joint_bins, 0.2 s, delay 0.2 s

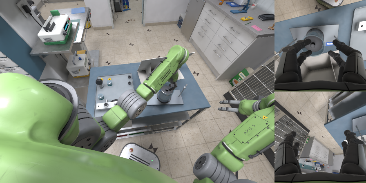R joints 20 -25 81 79 125 142 14, 493 -351 281, 41 -15 -90, 3 99 -15, 126, tips 18 -74 147, 18 74 147, -18 74 147, -18 -74 147. L joints -21 8 75 29 122 145 73, 544 25 204, 0 1 -100, -34 94 1, 57, tips 18 41 146, 18 -32 147, -18 -33 147, -18 33 147. Torso joints 794. Base. Head 24 57. Camera 97 28 777, 49 22 -84, 41 -91 0

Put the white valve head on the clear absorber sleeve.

128 128 129 128 128 129 128 255 128 128 128 128 128 128 128 128 128 128 128 128 128 114 146 122 132 123 62 83 128 126 128 128 131 127 128 131 127 128 125 127 127 128 128 128 128 128
